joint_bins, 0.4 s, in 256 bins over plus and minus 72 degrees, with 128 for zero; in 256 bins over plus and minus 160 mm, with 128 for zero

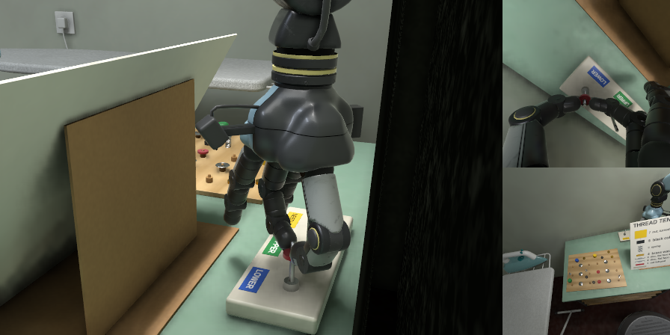R joints 31 55 33 91 -38 47 -106, 787 -118 824, 0 -1 -100, -57 82 -1, 13, tips 0 -21 158, 30 106 170, 0 15 160, -30 106 170. Torso joints 497. Camera 843 -566 1077, -21 92 -34, 97 23 2

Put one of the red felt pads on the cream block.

128 129 127 128 127 127 128 0 128 128 128 128 128 128 128 128 128 128 128 128 128
